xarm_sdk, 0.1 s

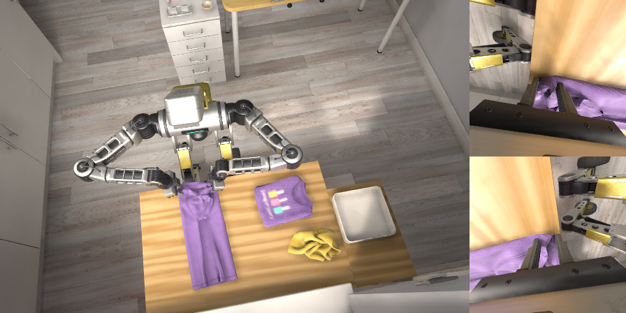R 289 -121 17, 0 31 -95, -100 -5 -1, 30. L 294 34 18, 2 -31 -95, 100 5 1, 36. Base. Camera 798 132 1459, -40 2 -91, 14 99 -4
right.set_servo_cartesian([289.1, -120.7, 17.0, -179.1, 17.9, -86.9])
right.set_gripper_position(228)
left.set_servo_cartesian([294.3, 33.8, 17.8, 179.6, 18.1, 92.8])
left.set_gripper_position(275)
base.move(0.0, 0.0, 0.0)

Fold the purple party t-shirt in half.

right.set_servo_cartesian([288.1, -121.0, 14.0, -179.7, 17.9, -87.1])
right.set_gripper_position(190)
left.set_servo_cartesian([293.3, 33.9, 14.7, 179.9, 18.0, 92.9])
left.set_gripper_position(228)
base.move(0.3, 0.0, 0.0)
